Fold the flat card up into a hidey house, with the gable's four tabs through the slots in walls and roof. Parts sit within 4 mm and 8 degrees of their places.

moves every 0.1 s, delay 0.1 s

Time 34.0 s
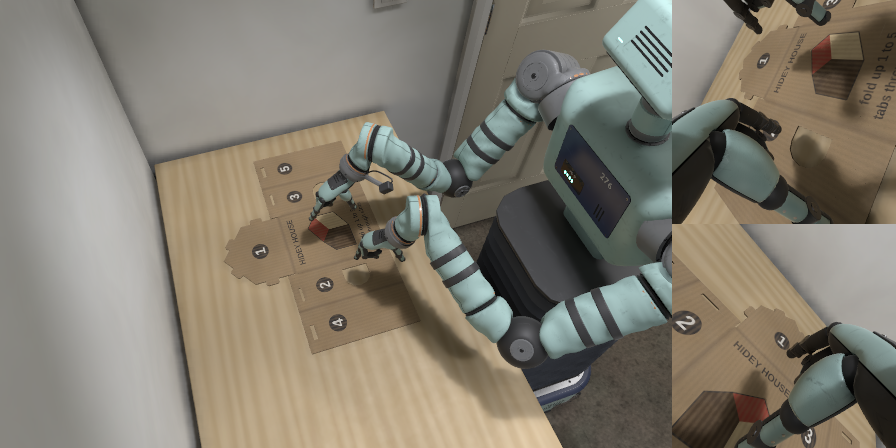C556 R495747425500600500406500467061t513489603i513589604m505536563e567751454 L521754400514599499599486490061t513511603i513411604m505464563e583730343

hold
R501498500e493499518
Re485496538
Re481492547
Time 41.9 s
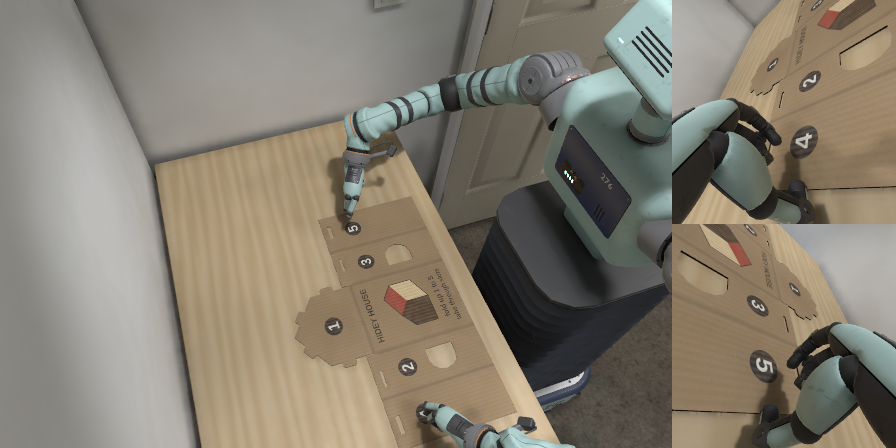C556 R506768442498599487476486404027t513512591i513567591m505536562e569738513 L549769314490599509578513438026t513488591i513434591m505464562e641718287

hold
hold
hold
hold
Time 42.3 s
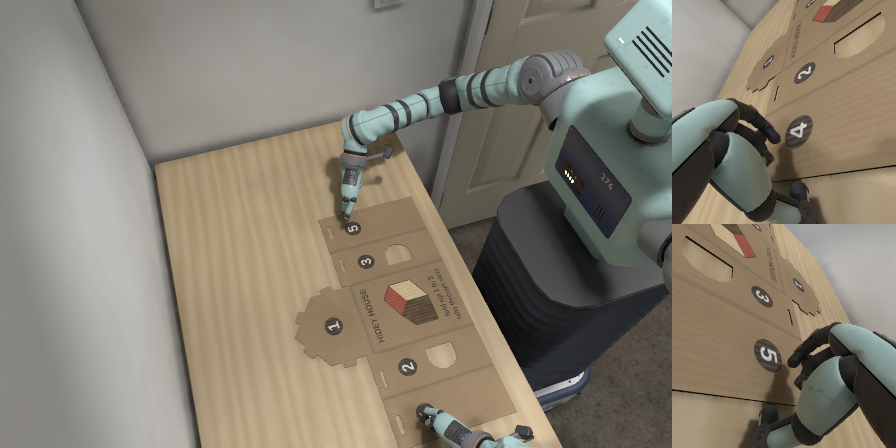C556 R505771443497599487477486404029t513511591i513568591m505536562e570739512 L549771314490599509576514437029t513489591i513432591m505464562e641720288

hold
L500498501
R501499501
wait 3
R501506497 L500506503
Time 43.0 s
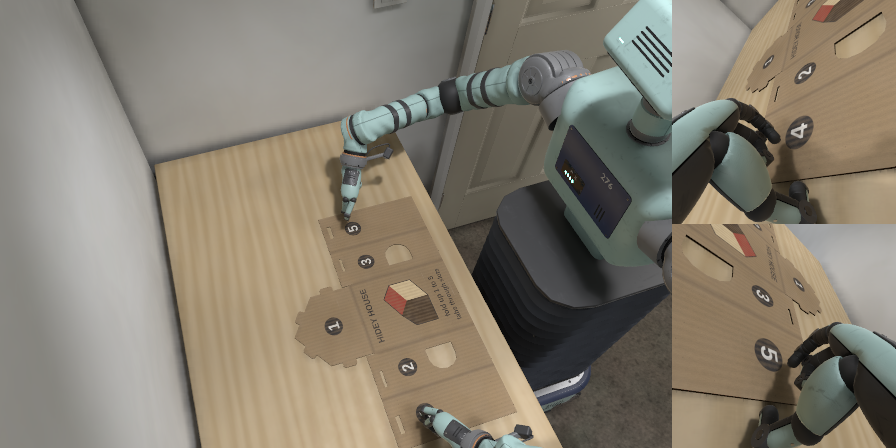C556 R505771443497599487477487404029t513511591i513568591m505536562e570739512 L548771314490599509576514437029t513489591i513432591m505464562e641720288

R502512494499499500500 L499513505
R502509494 L499510506
R503504495500500500500 L499503506
R503501495 L499501507
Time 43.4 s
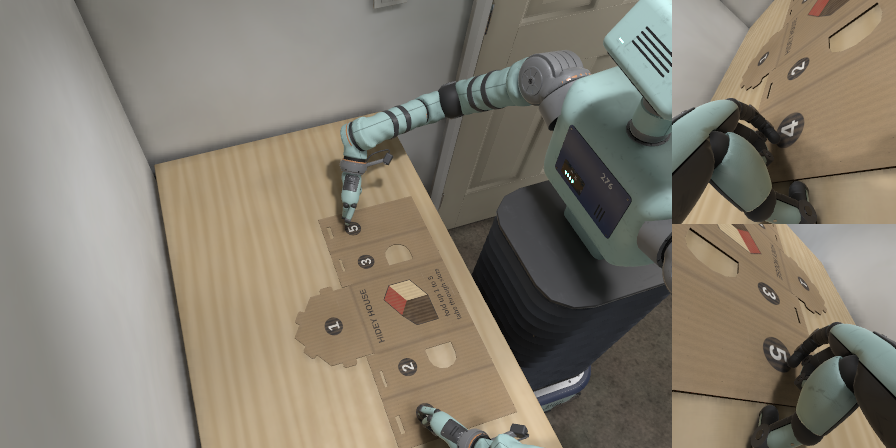C556 R506775441497599486477486404029t513511591i513568591m505536562e570741510 L548775315490599509577514437028t513489590i513432591m505464562e640722289

R502500494 L499500507
R501499496 L499499505500500501500
R501498497499500500500t502502500 L499498503t503499500
R501495498498500500500 L500495502502500501500t503498500
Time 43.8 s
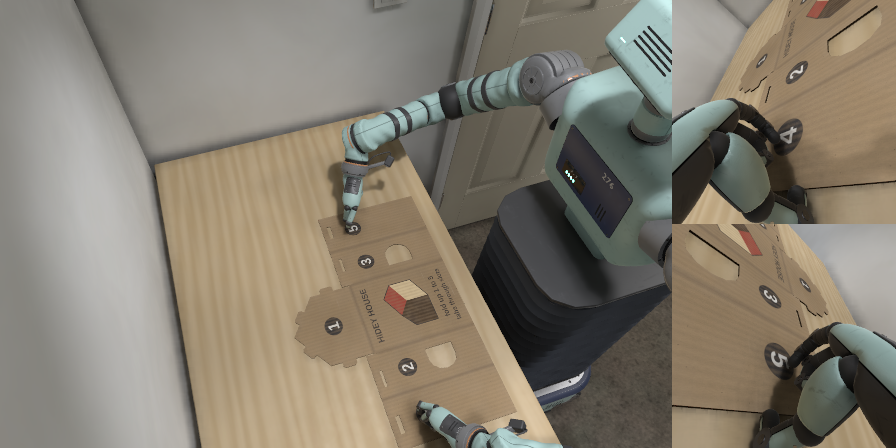C556 R506775440497599487477486404030t511509591i513568591m505536562e570741509 L547775317489599508576513437030t511491591i513432591m505464562e639722289

R502491499497500501500t503503499 L500491503503500502500t504497500
R503486499496501501500t504504499 L501486503503500503500t504497499
R503482498495501501500t504504498 L501482504503500504500t504496499
R503480496494500501500 L500480506504499505500t504495498
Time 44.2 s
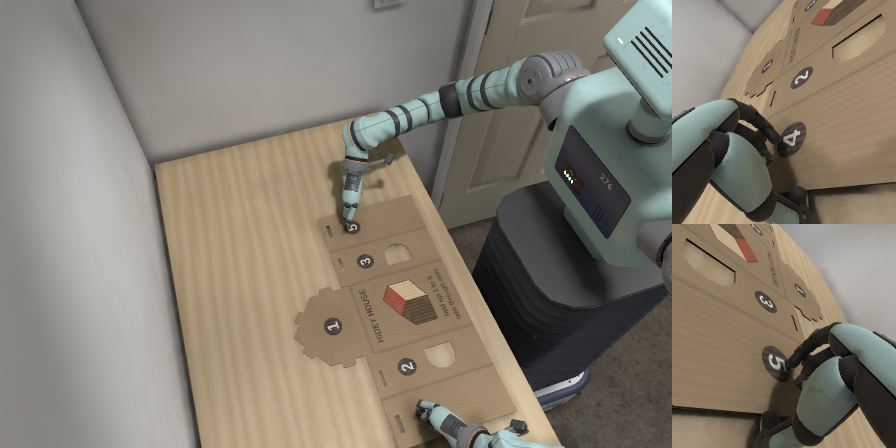C556 R506772439496599483478483404030t511509592i513568591m505536562e570741510 L547772317487599511576517437031t511491592i513432591m505464562e641722289

R503479494493500501500t505505498 L500479507504499505500
R504481492495500501500e500502498 L499480509503500504500
R504481490t506505497 L497481511503500502500t506494497
R503476488498501500500t506505497 L497478511t507494497
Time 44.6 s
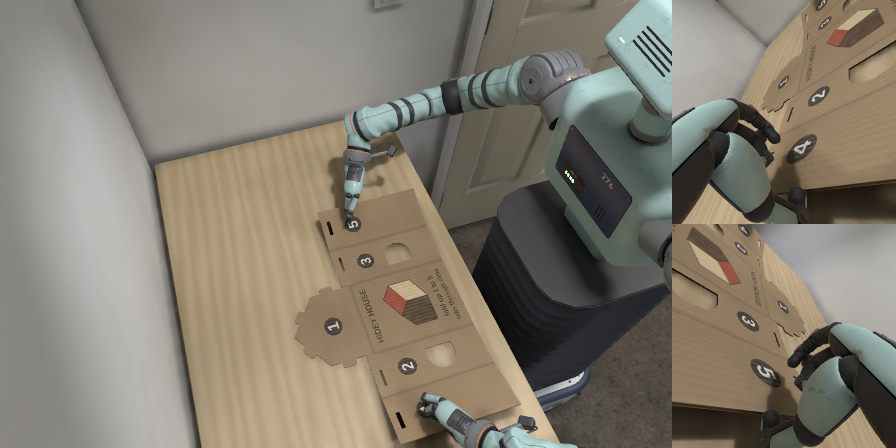C556 R507763438494597476478476405030t510510591i513568591m505536562e571740512 L547763318481597515574524438030t510491592i513432591m505464562e643720288

R501474487499503499500 L498476512501499500500
R496482479501508498500t504502498 L500482523499498499500t505497498
R491492470503513497500t502500499 L503490536498498498500t502500499
R488498466504516496500t498497501e480504473 L505498543498498497500t498503501
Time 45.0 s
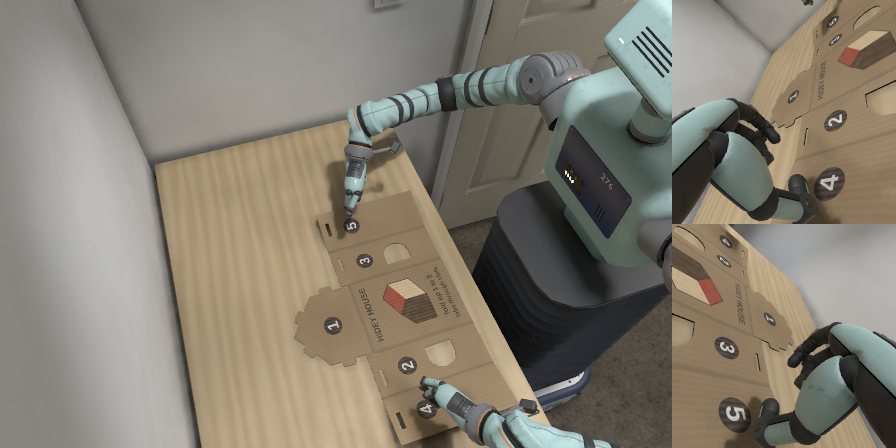C556 R507755432494597477473476407024t516515589i513568591m505536562e565737511 L546755325481597515575524439024t516485589i513432591m505464562e641715286

R487502465504517496500t497496501e481505468 L505503545498497496500t497504502
R487503465504517496500t497496501e481504466 L505505545498497496500t497504501
R487503466504517496500e482503463 L506506546497498496500
R486504466504517496500 L506506546497498496500
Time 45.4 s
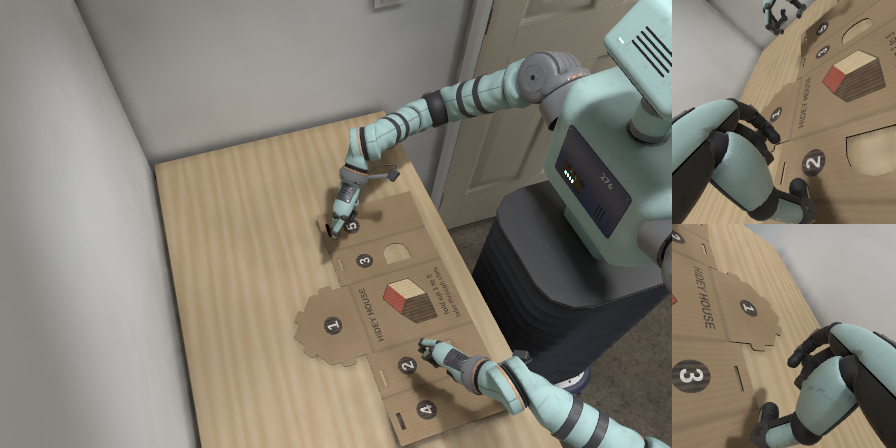C556 R501756416496599484449485415027t514512590i513568591m505536562e557738498 L548757344486598511579518441027t514488590i513432591m505464562e634718288

R486504466505517496500 L505506546497497496500
R487504466505516496500 L505506546498497496500
R487504466504516496500 L505506546498498496500e473524527
R487504466504517496500 L506506546497498496500
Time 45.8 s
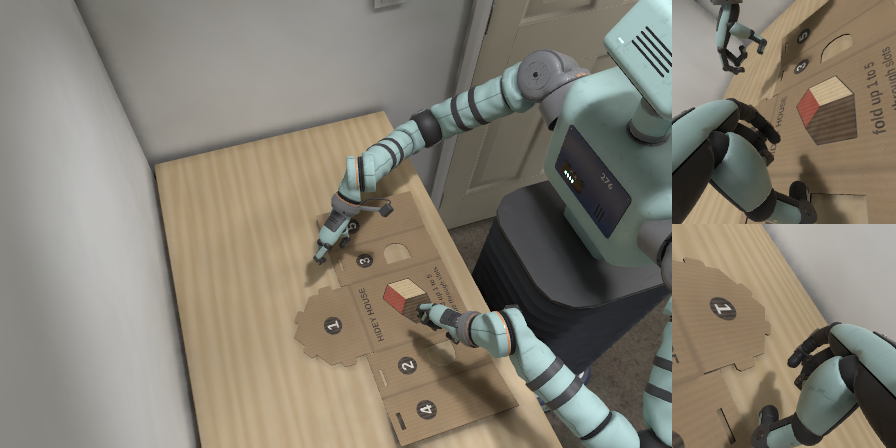C556 R495758401500600492429494430029t513511590i513568591m505536562e550738480 L549760364492600506582510444028t513489590i513432591m505464562e623727296

R486504466505517496500 L506506545497497497500
R486504465505517496500 L505507544498497497500
R486504466505517496500 L505509539498498497500
R486504466504517496500 L504515527498499497500
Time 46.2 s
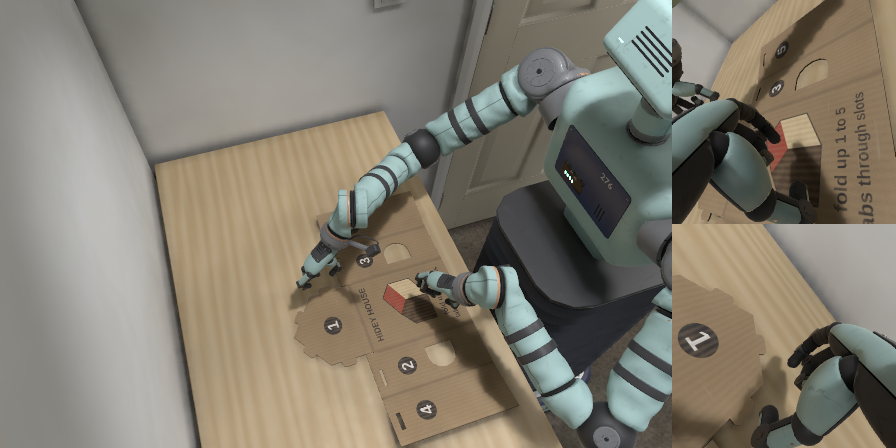C556 R488761386506600498414504450029t513511590i513568591m505536562e546733459 L551764384497600502585503447028t513489590i513432591m505464562e611736310

R488505467504516496500 L503521514
R491511472504513497500 L502520505
R494516480503510498500 L501517501
R497519491 L501514500
